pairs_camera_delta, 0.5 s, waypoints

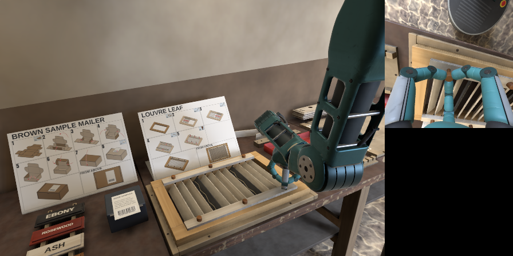R 313 191 797, 7 92 39, -99 12 -10, 11, tips 0 -14 135, 13 7 136, -11 6 135. Base. Camera 1369, -8 -92 -38

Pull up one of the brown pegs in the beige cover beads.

position x=+0 y=+0 z=+0 grip=+9 thumb thumb_x=+0 thumb_y=-5 thumb_z=+0 index index_x=+3 index_y=+2 index_z=+0 middle middle_x=-4 middle_y=+2 middle_z=+0
